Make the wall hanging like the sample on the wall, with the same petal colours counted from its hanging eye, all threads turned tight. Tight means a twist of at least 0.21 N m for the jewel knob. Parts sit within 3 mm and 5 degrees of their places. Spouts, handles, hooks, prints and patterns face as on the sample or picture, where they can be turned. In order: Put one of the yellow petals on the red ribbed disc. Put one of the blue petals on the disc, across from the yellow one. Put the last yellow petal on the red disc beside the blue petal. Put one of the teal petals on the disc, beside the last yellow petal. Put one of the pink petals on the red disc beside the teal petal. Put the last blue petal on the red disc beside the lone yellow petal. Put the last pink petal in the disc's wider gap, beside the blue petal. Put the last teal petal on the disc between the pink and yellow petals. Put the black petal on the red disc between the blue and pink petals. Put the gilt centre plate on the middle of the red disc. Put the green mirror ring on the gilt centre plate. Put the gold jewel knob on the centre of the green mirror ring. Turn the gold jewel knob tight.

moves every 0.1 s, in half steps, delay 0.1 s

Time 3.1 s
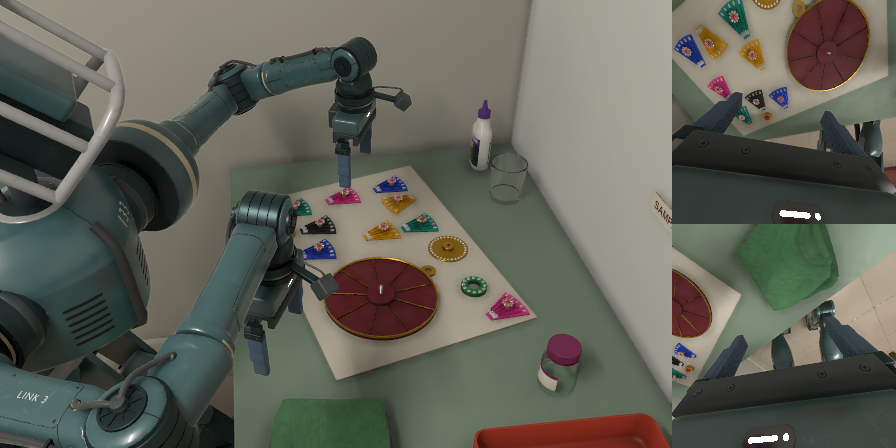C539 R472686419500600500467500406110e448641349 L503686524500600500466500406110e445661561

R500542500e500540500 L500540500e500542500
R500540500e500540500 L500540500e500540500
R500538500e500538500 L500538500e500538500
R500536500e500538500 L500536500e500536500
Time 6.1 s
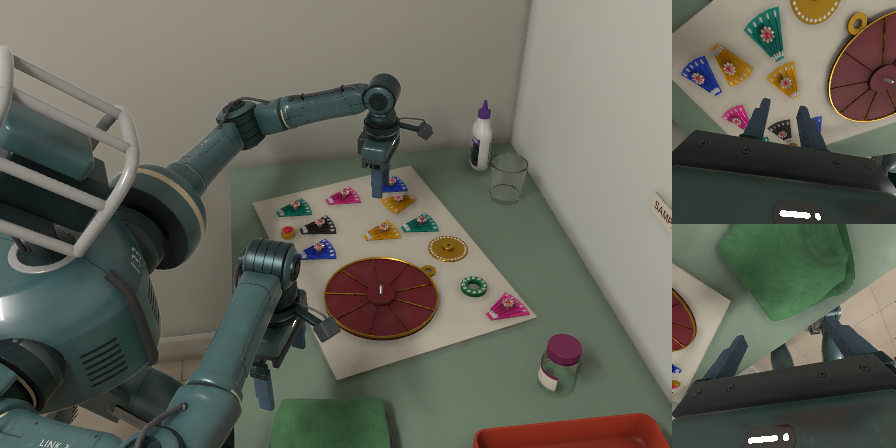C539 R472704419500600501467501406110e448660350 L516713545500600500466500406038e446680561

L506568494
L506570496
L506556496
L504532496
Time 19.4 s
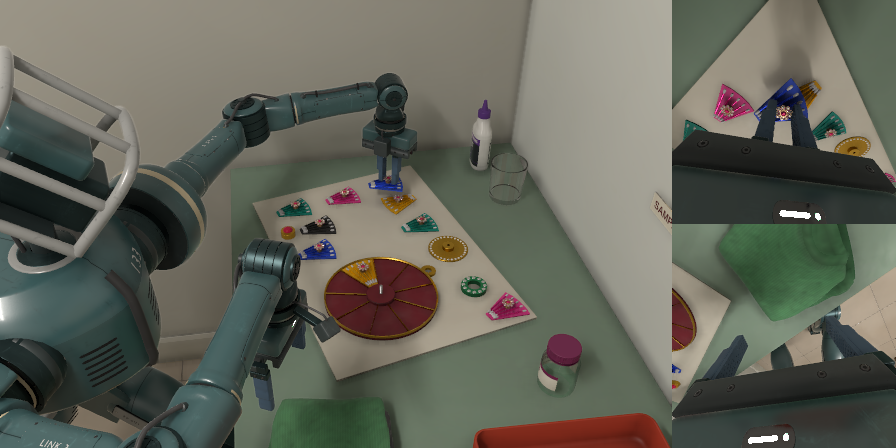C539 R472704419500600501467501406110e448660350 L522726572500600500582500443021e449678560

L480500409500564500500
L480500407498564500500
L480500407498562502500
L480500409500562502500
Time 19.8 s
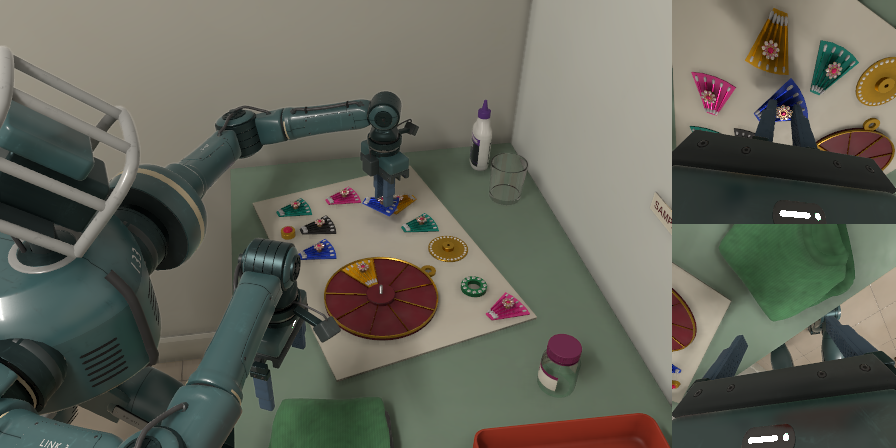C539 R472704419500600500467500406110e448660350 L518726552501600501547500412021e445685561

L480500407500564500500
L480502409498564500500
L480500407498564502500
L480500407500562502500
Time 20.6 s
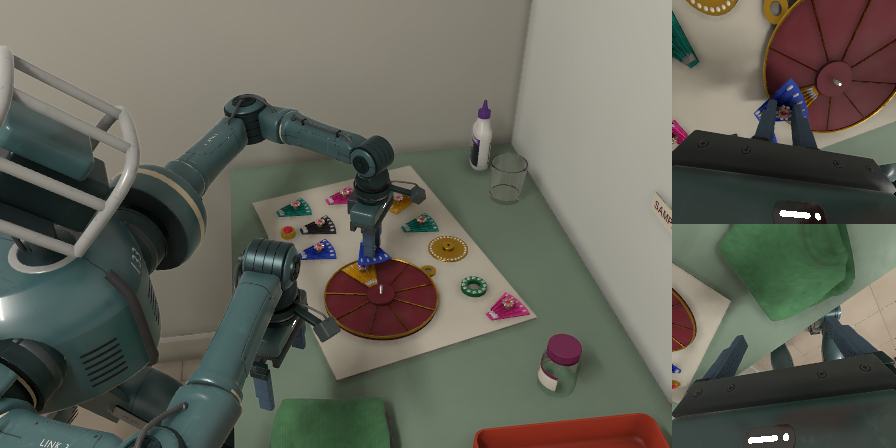C539 R472704419500600500467500406110e448660350 L510726511500600501454501411021e450675559

L482498409500562500500
L482498409498562500500e546442458
L484500411498560500500e546450454
L486506417498554500500e546458450
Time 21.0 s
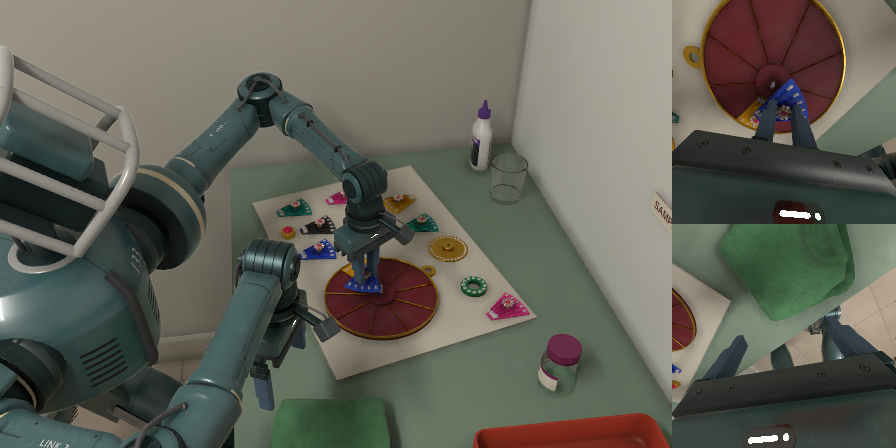C539 R472704419500600500467500406110e448660350 L505726491500600501418500442021e459661552

L487512429500546500500e542470454
L492520456500530500500e530484467
L497526480498514500500
L500522494
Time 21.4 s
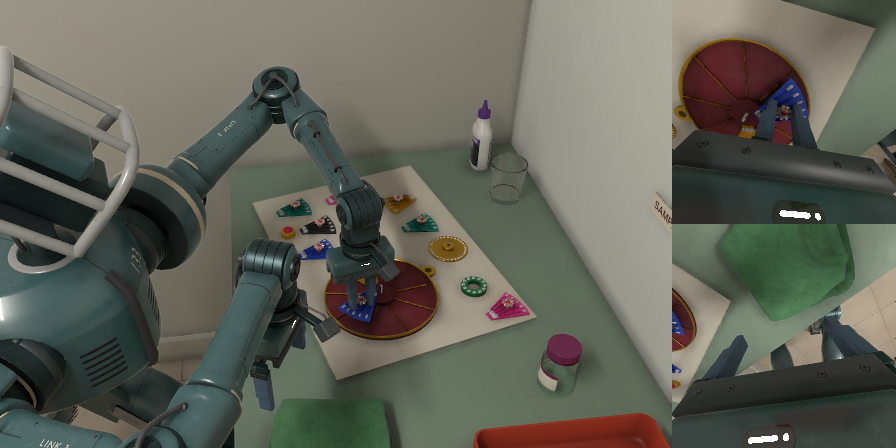C539 R472704419500600500467500406110e448659350 L503730478500600501405500468021e468654543

L502514500
L502506500
hold
L500500500
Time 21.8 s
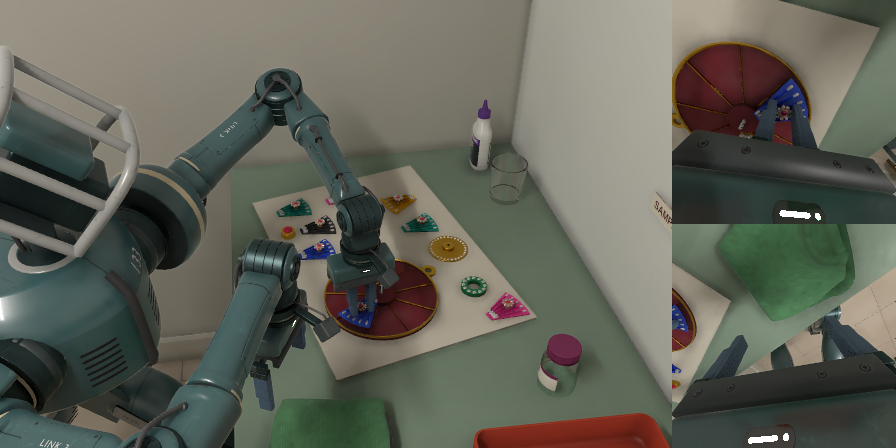C539 R472704419500600501467501406110e448660350 L503733478500600500405500469021e469654542

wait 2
L498500500
L498502498
L498508498
L498512498
L498514500
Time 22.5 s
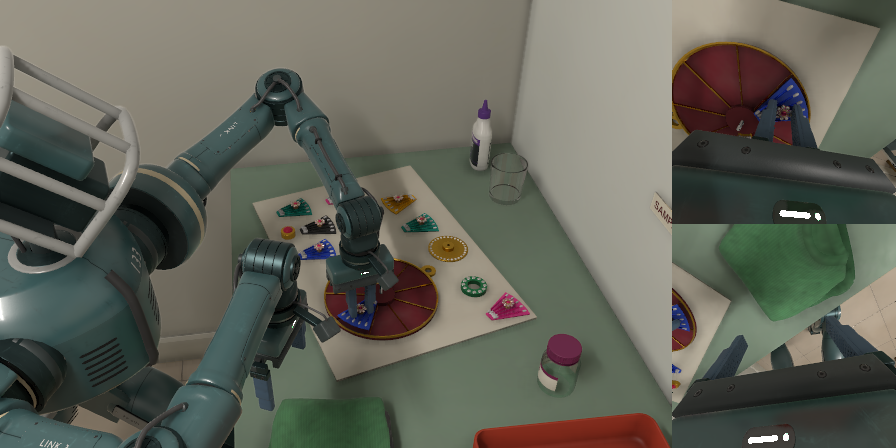C539 R472704419500600501467501406110e448660350 L503734478500600500405500469021e469655542

L498514500
L500510500
L502504500500500500518
hold
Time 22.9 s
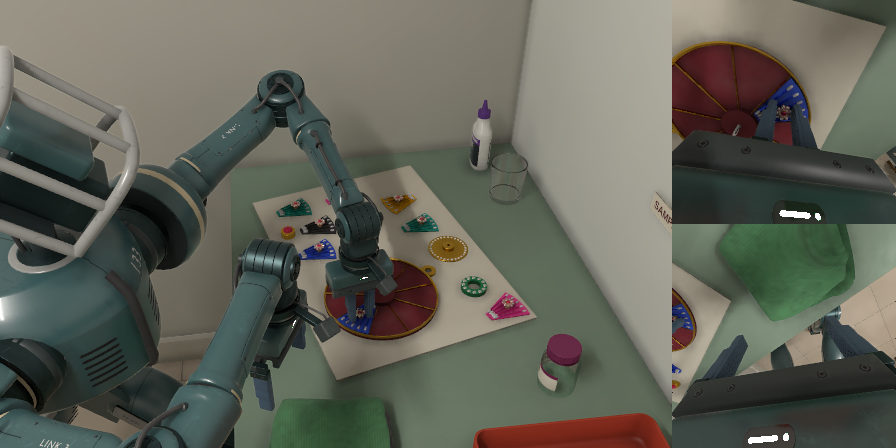C539 R472704419500600501467501406110e448660350 L502736478500600500405500469021e470655541

hold
hold
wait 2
L500494500
L500486500
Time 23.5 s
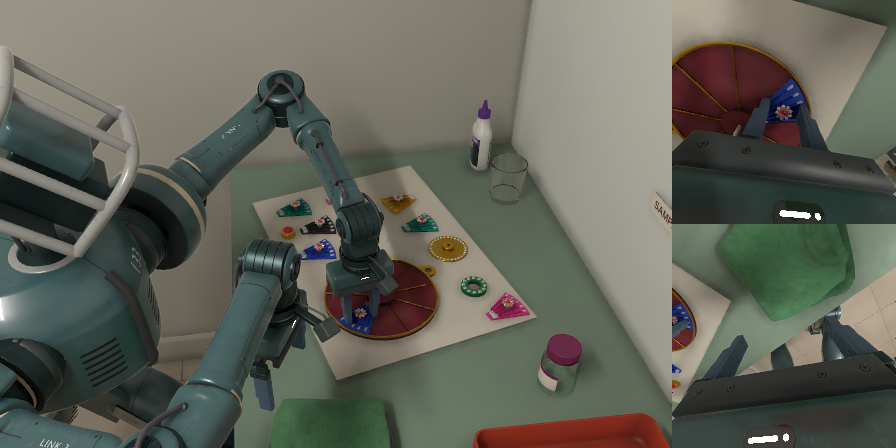C539 R472704419500600501467501406110e448660350 L502736478500600500405500469039e470655541

L500474504
L501466514
L510470541
L519482567
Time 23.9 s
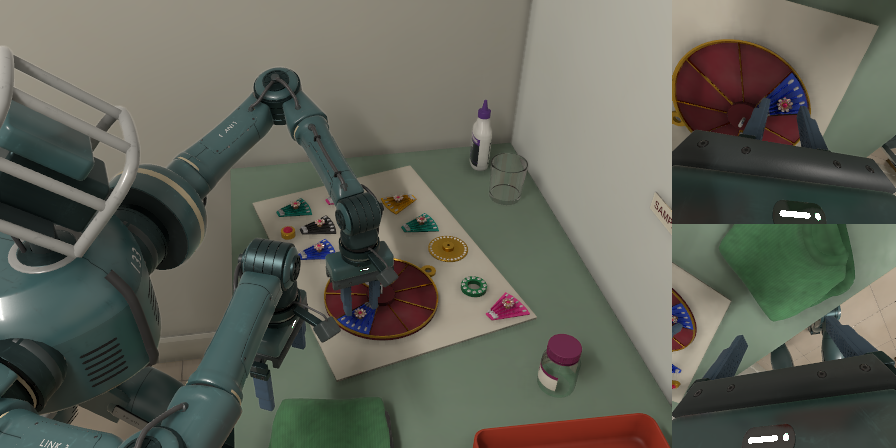C539 R472704419500600501467501406110e448660350 L503731479500600500405500469039e468654543

L524494589
L527500599500500502500
L527502601
L529502604
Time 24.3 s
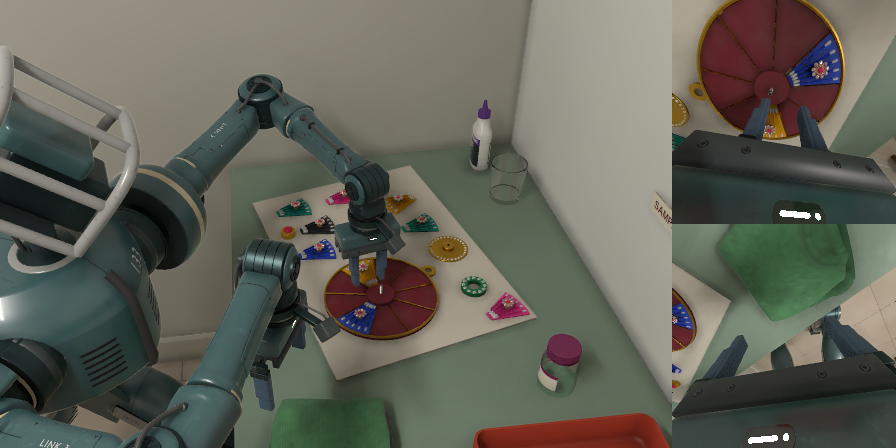C539 R472704419500600501467501406110e448660350 L508728497500600499405500469039e458664553

L529502604
L529502604
L529500604
L529500604500500500500
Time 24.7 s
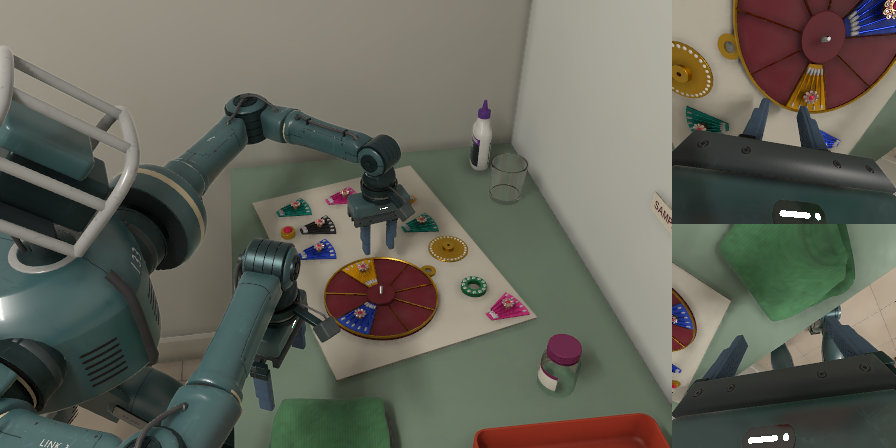C539 R472704419500600501467501406110e448660350 L514728520500600500405500469039e450676559

L529502604
L531502604
L531500604
L531498604
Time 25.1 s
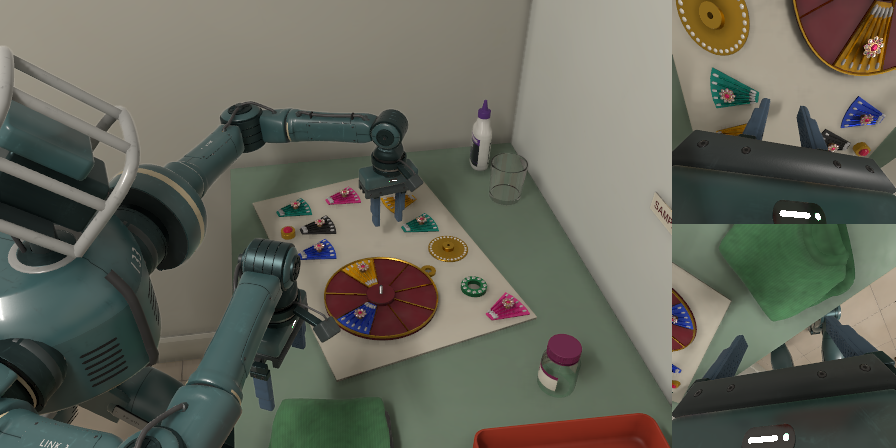C539 R472704419500600501467501406110e448660350 L520729543500600499405499469039e447681560

L531498602
L530500594e527460487
L523504569
L514506541
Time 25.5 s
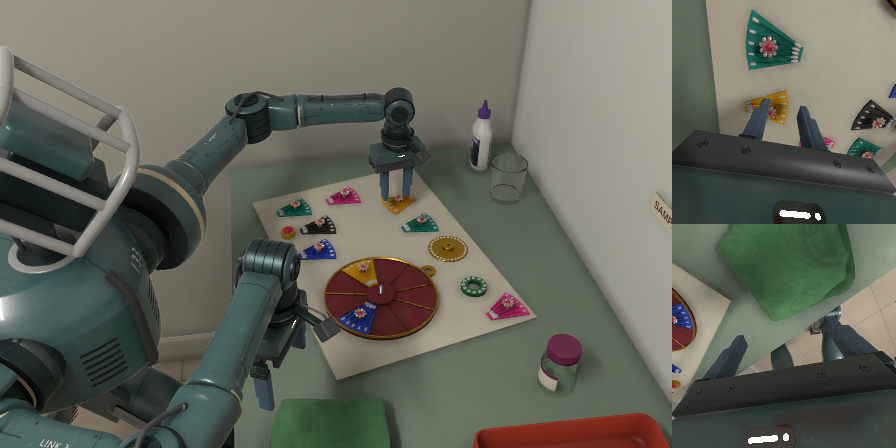C539 R472704419500600501467501406110e448660350 L526729565500600500405499469039e451674558

L509502518
hold
hold
L500500500
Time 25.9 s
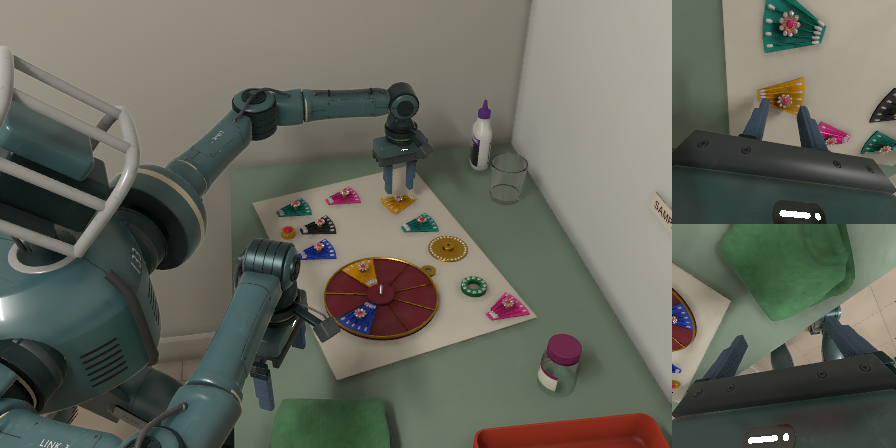C539 R472704419500600501467501406110e448660350 L528730570500600500405500469039e454671557

hold
hold
L500506498
L500512498
L498524498
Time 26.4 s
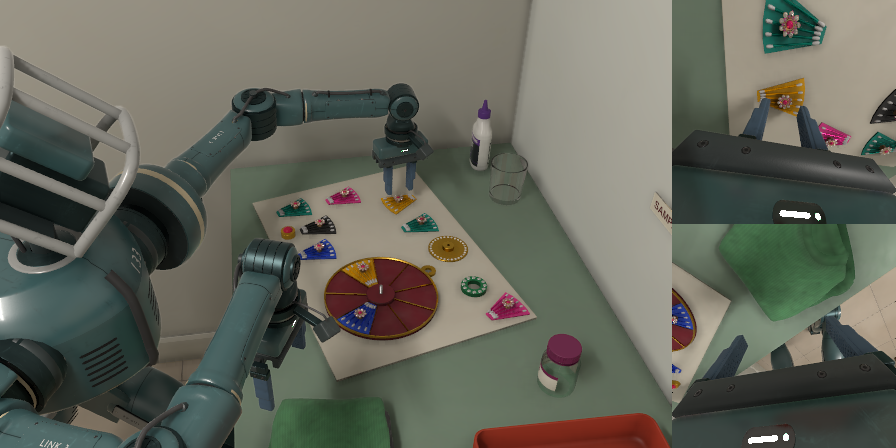C539 R472704419500600501467501406110e448660350 L528731570500600500405500469039e454672557

L498530498498500500497
L500526498
L502516500500500500497
hold
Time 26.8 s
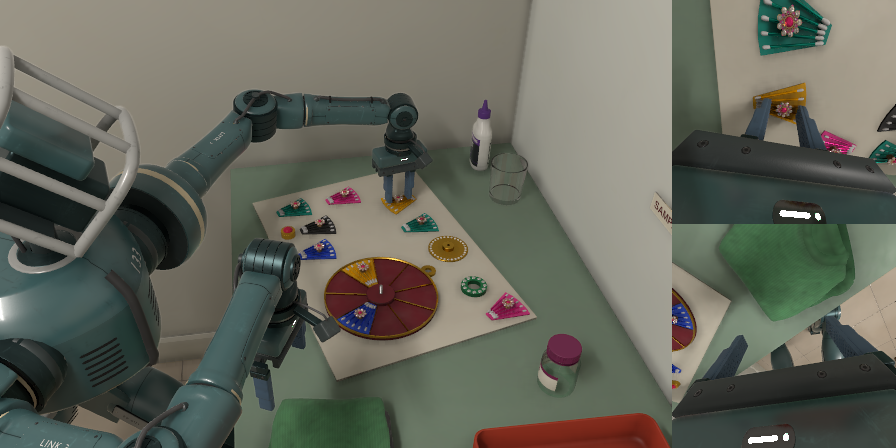C539 R472704419500600500467501406110e448660350 L528736570500600500405500469033e454672557

L500502500500500500497
hold
L500500500500500500497
hold
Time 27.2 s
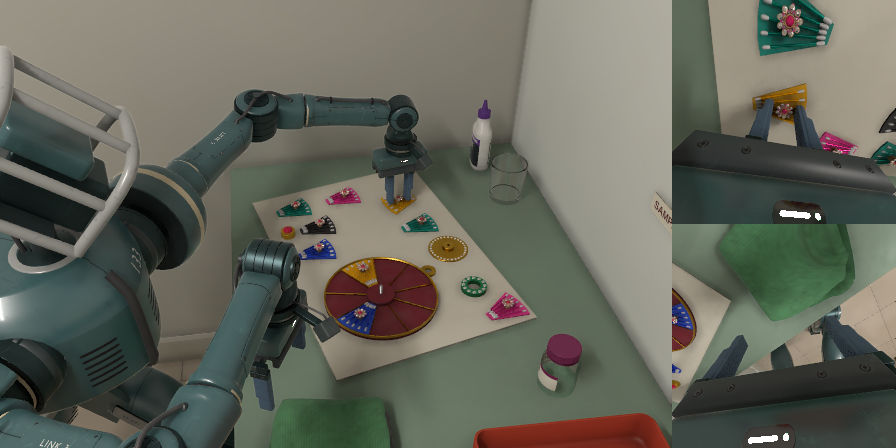C539 R472704419500600501467501406110e448660350 L528737570500600500405500469027e454672557

L500500500500500500497
hold
L500500500500500500497
hold
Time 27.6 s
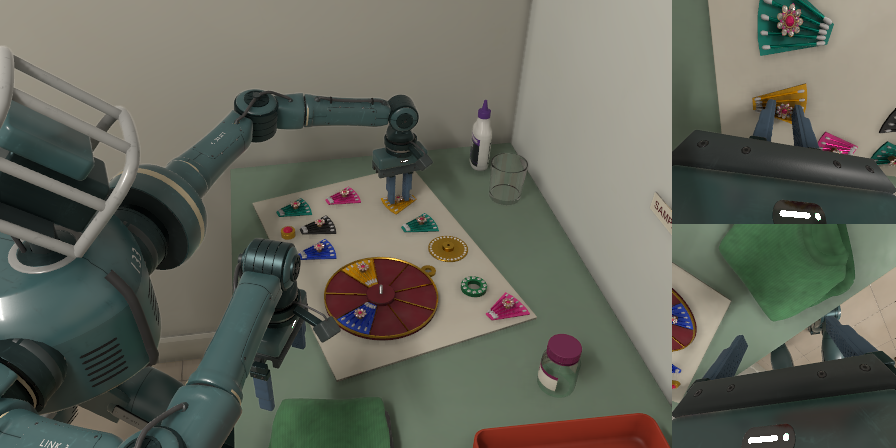C539 R472704419500600501467501406110e448660350 L528737570500600500405500469021e454672557

L500500500500500500497
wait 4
L500494500
L500484498
L498470494
L497460488500496500500
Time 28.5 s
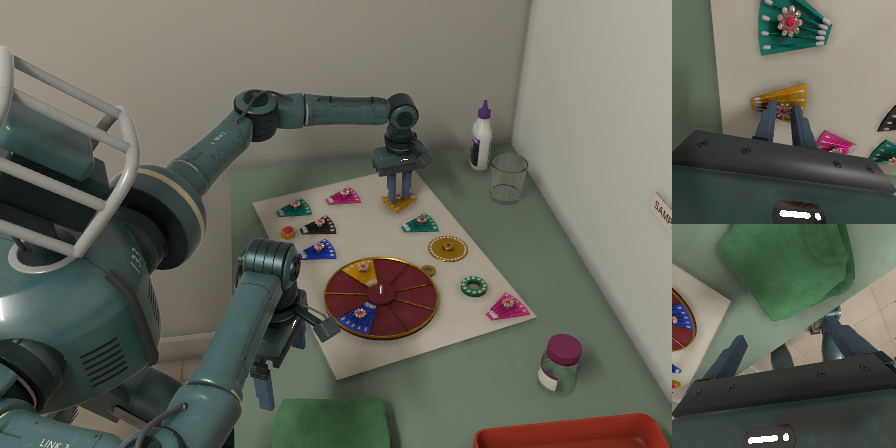C539 R472704419500600500467501406110e448660350 L528735570500600500405500469021e454672557

L494462460500484500500
L489472431500474500500
L486484411502468500500
L485494401500464502500
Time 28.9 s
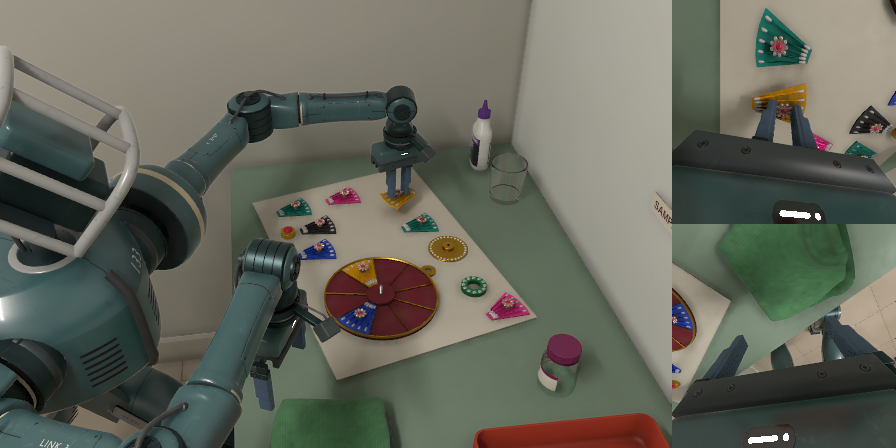C539 R472704419500600501467501406110e448660350 L527727561500600500409500459021e451674558

L485500397500462502500
L485500395500462502500
L485500395500460500500
L485500397500460500500
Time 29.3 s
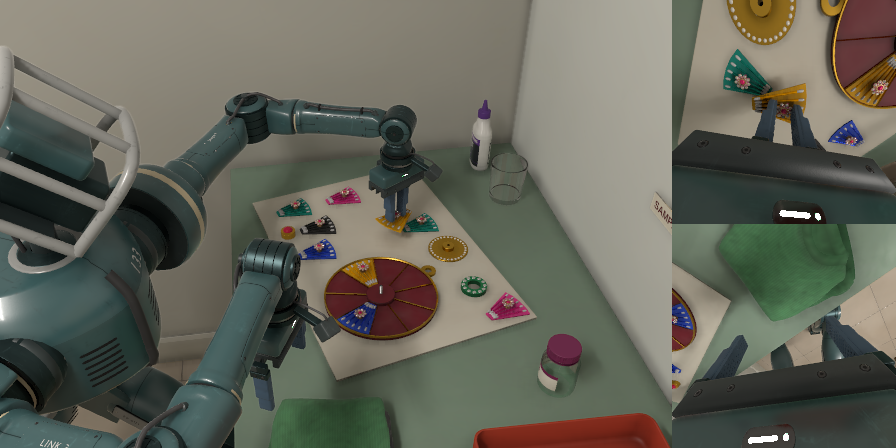C539 R472704419500600500467500406110e448660350 L524727538500600501424500435021e451674559

L485500395498462500500e525466483
L485500395498462500500e531464477
L485500397498462500500e535460472
L487498395498462500500
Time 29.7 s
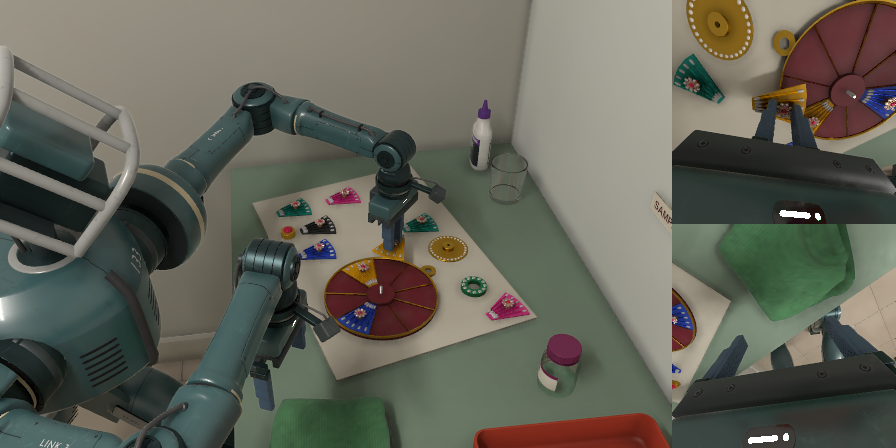C539 R472704419500600500467500406110e448659350 L520727515500600501446501416021e456667555

L487498395498460500500
L487498395500460500500
L487502395500462500500
L487506401498464500500
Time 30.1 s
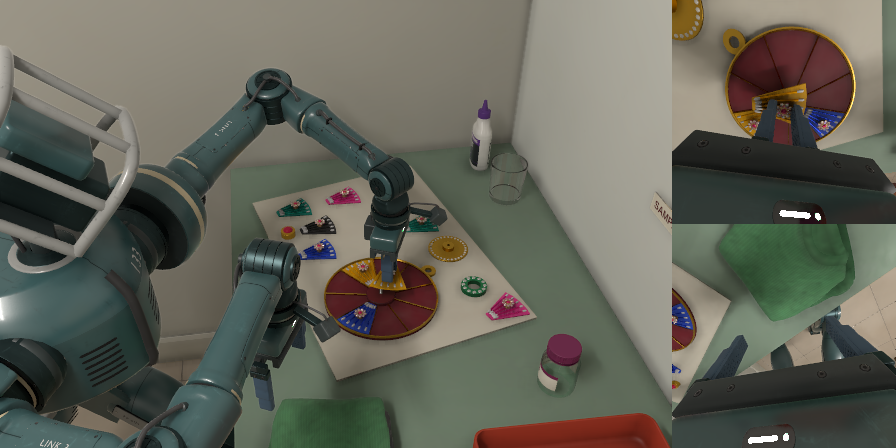C539 R472704419500600500467500406110e448659350 L517727492500600501473501404021e465655545

L490514425498472500500
L496520452498482500500
L499524476498492500500
L500522492
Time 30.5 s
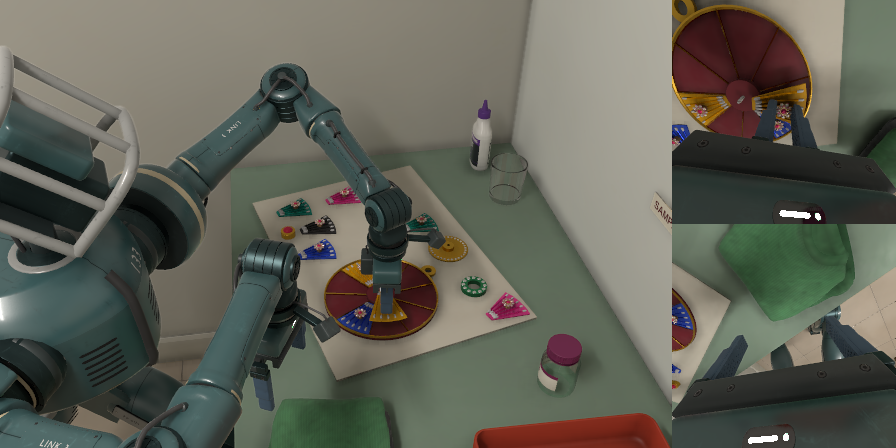C539 R472704419500600500467500406110e448660350 L514730476500600501493501400021e473649534

L500514498e504512502
L500506500
hold
L502500500
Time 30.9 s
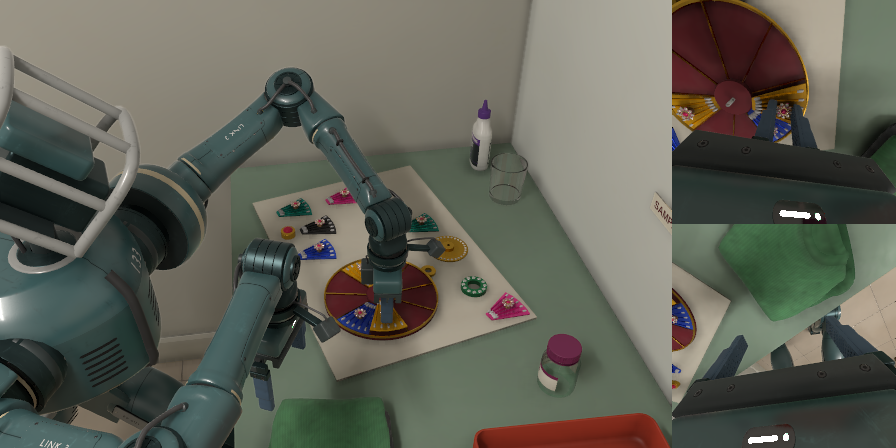C539 R472704419500600500467500406110e448660350 L514733475500600500494500400021e475651534

hold
hold
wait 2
L500504500
L502508500
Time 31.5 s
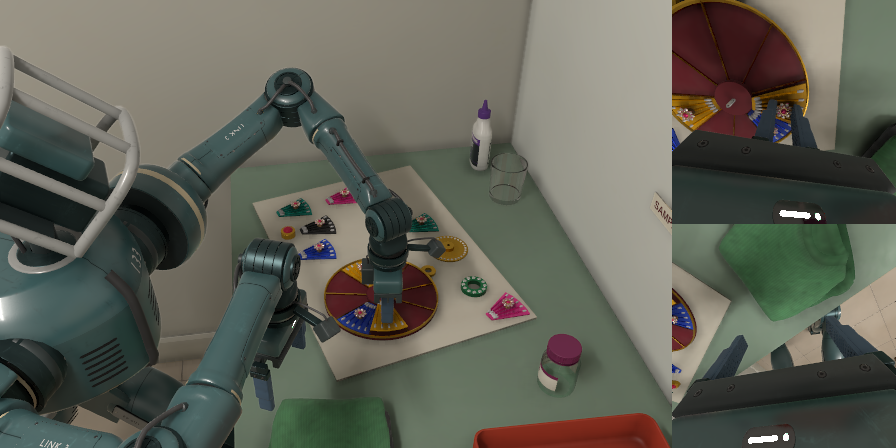C539 R472704419500600501467501406110e448660350 L514733475500600500494500400021e475651534

L502512500
L502514500
L500512500
L500508500
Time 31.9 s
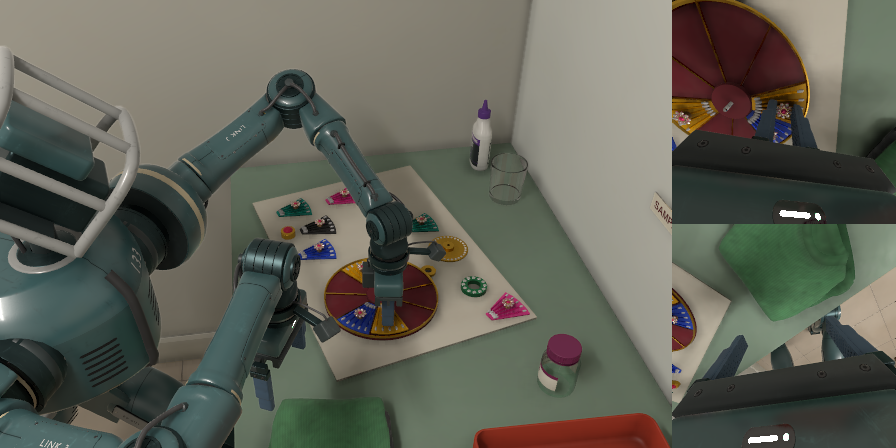C539 R472704419500600501467501406110e448660350 L515735475500600500494500400021e475651533

L500506500500500500518
hold
hold
hold
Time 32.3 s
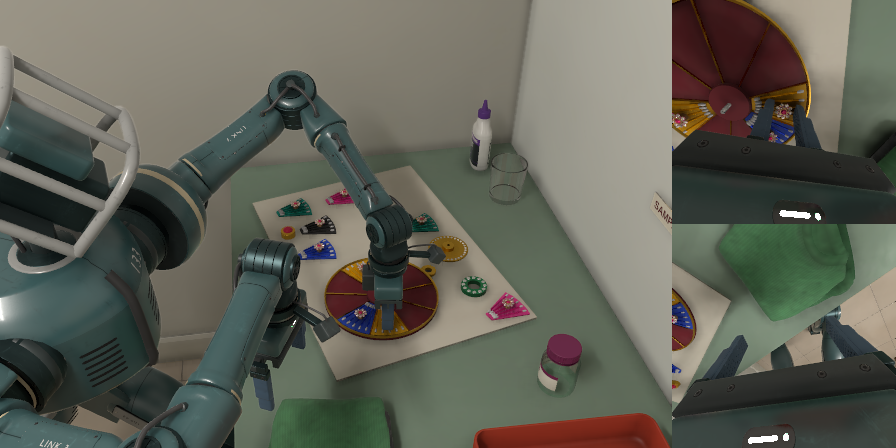C539 R472704419500600501467501406110e448660350 L515737475500600500494500400032e476652533

hold
hold
L500494500
L500486500
L500472504
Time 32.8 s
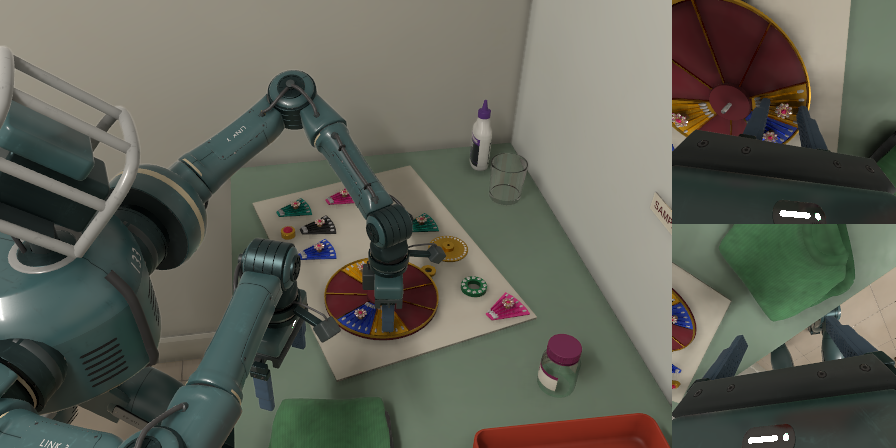C539 R472704419500600501467501406110e448660350 L515736475500600500494500400039e476652533

L503462514
L512468539
L521480567
L528492587
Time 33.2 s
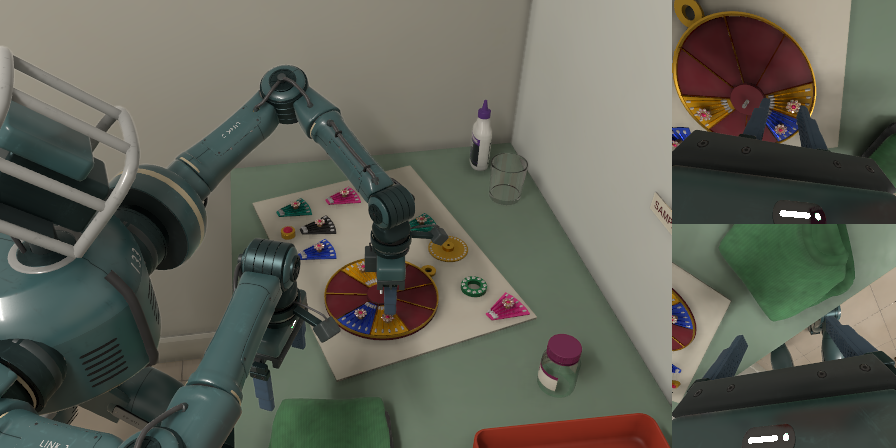C539 R472704419500600501467501406110e448660350 L517729481500600500494500400039e472651537

L531498598
L533502602
L533502602500500500500
L533500602
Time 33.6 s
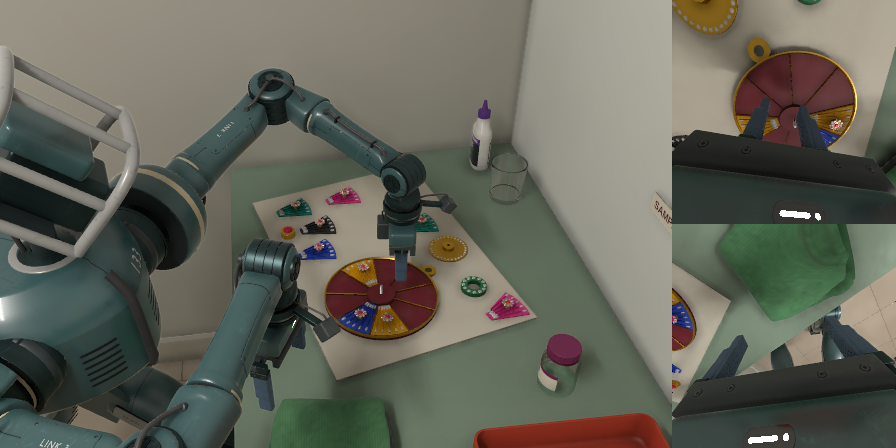C539 R472704419500600501467501406110e448660350 L524728503500600500494500400039e465657546

L533500600
L533500600
L533502602500500500500
L533502602e504514502
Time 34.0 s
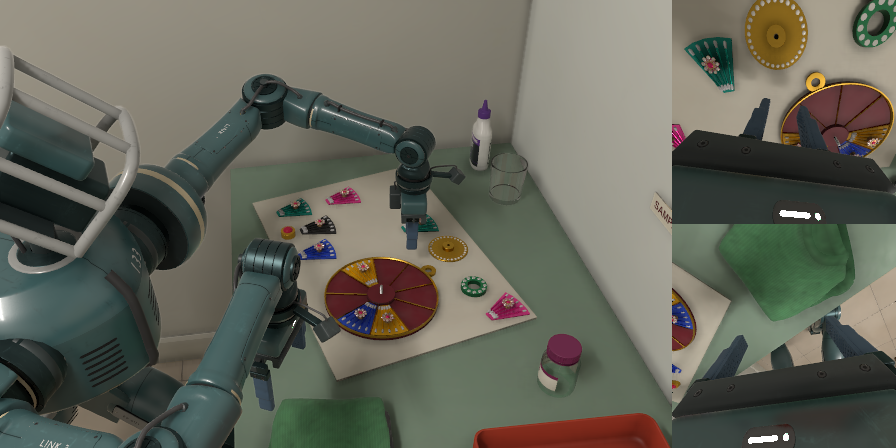C539 R472704419500600501467501406110e448660350 L531728525500600500494500400039e461662551

L533502600e510510496
L528504587
L523506569
L516506543
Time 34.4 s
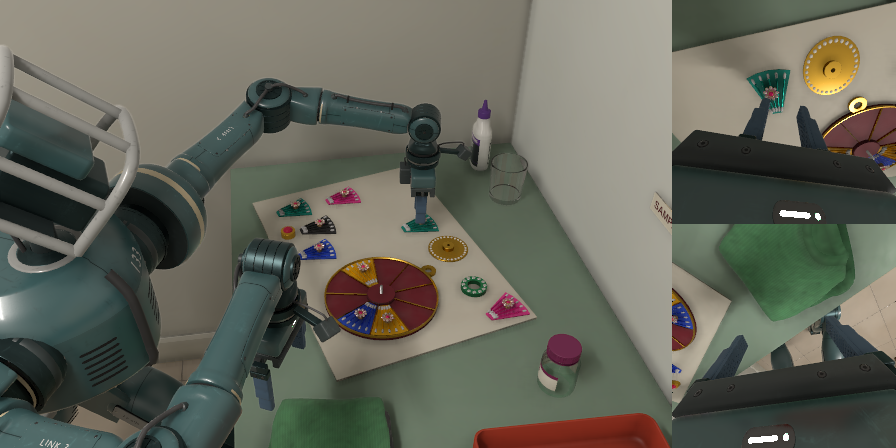C539 R472704419500600501467501406110e448659350 L538729546500600500494500400039e462664551

L509504516
L504502502
L500502500
hold
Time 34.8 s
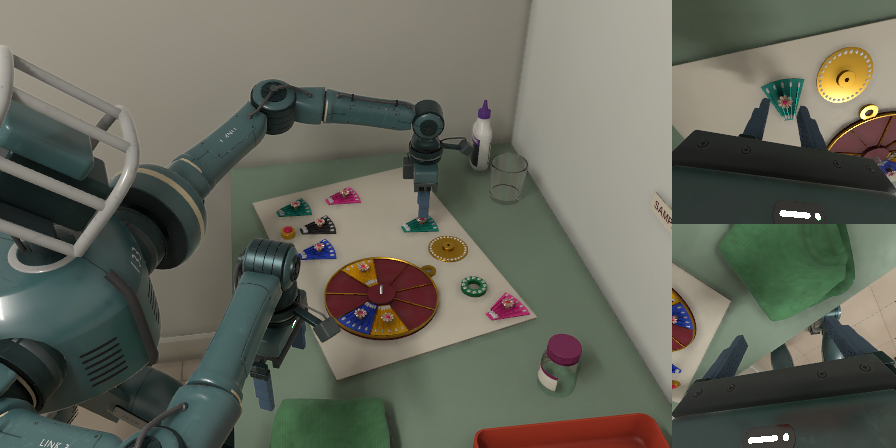C539 R472704419500600501467501406110e448659350 L539730550500600500494500400039e464664549

L500500500
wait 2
L500506500
L498512498
L498524496
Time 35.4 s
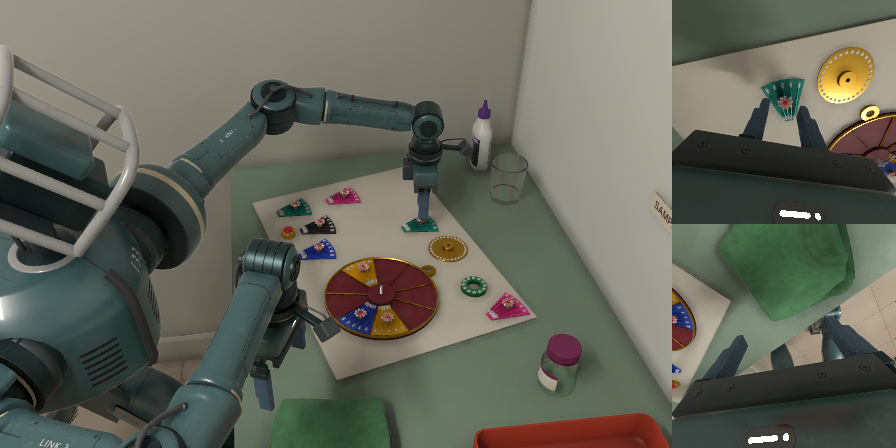C539 R472704419500600501467501406110e448659350 L539731549500600500494500400039e464664549

L498532498500498502497
L500526500
L500516500500500500497
L500508498500500498497
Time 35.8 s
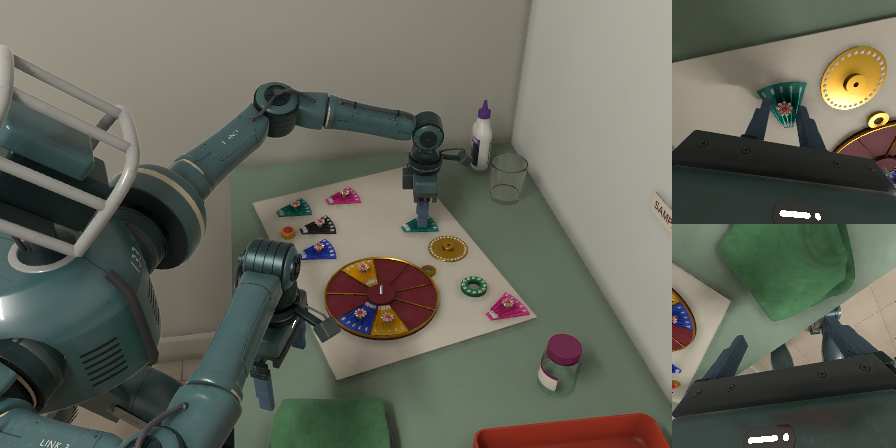C539 R472704419500600501467501406110e448659350 L539736549499600500495500400034e465665549

L500502500500500500497
L500498500500500500497
L500500500500500500497
L500500500500500500497
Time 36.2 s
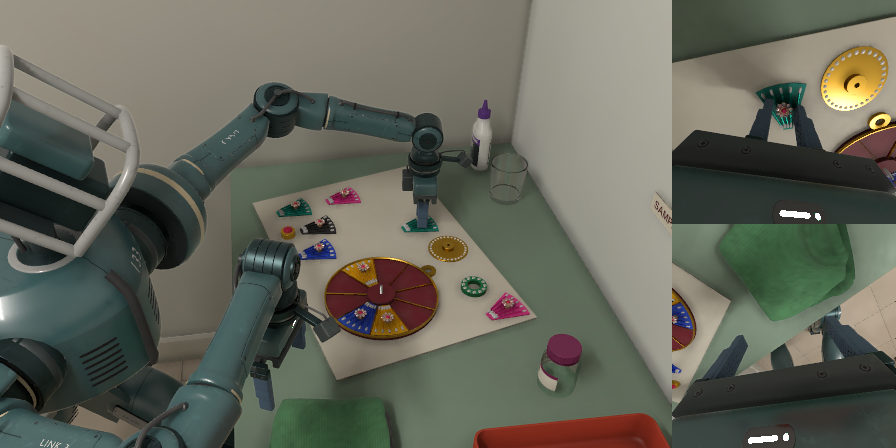C539 R472704419500600501467501406110e448659350 L539737549500600500494500400028e465665549

L500500500500500500497
L500500500500500500497
L500500500500500500497
L500500500500500500497
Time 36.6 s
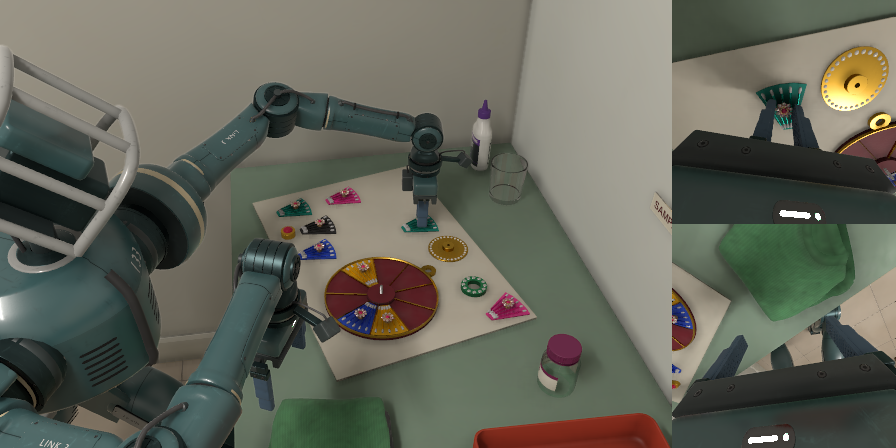C539 R472704419500600501467501406110e448659350 L539737549500600500494500400022e465665549

L500500500500500500497
L500500500
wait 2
L500494500
L500484500
L498470496500502500500
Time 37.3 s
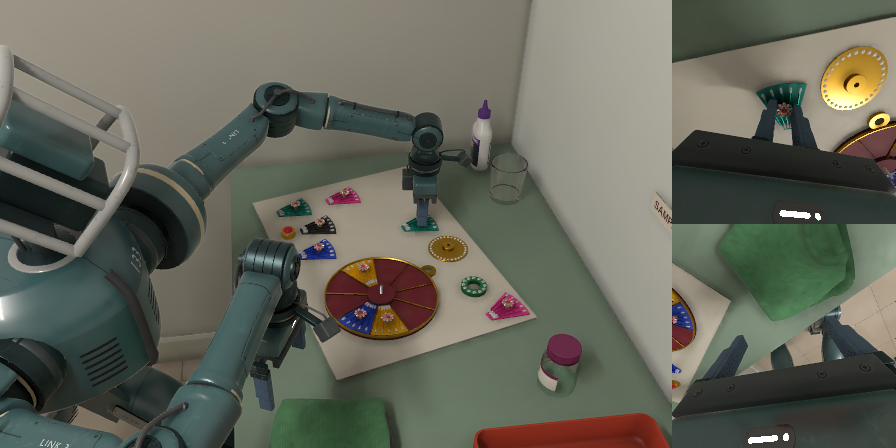C539 R472704419500600501467501406110e448659350 L539736549500600500494500400021e465665549

L497458486500508500500
L492460460500520500500
L487470431500532500500
L482484409500542500500
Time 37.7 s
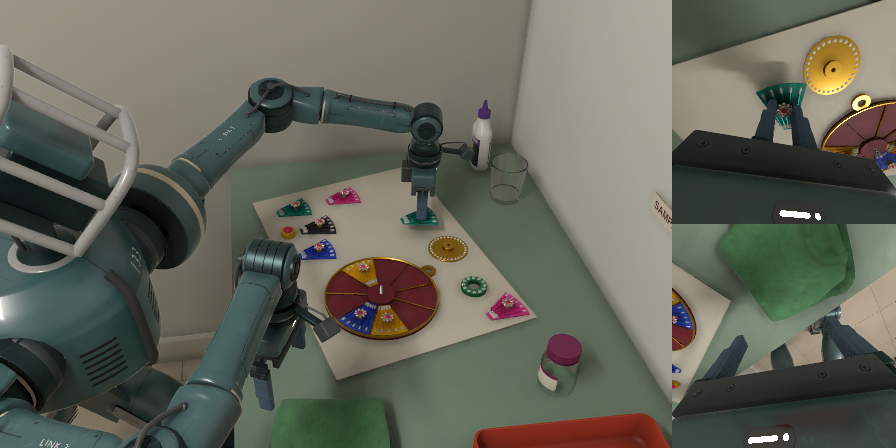C539 R472704419500600500467500406110e448659350 L538728543500600500484500401021e463663550

L481494399500548500500
L481500395500550500500
L481500393500550500500
L481498395500550500500
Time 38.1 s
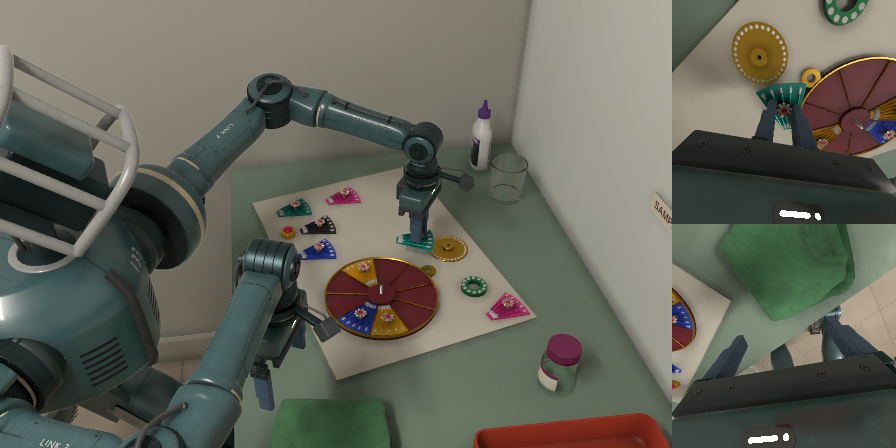C539 R472704419500600500467500406110e448659350 L533727520500600501450501414021e464660549

L481498395498550500500e525486473
L481500395498548500500
L481502397500548500500
L481504401500546500500
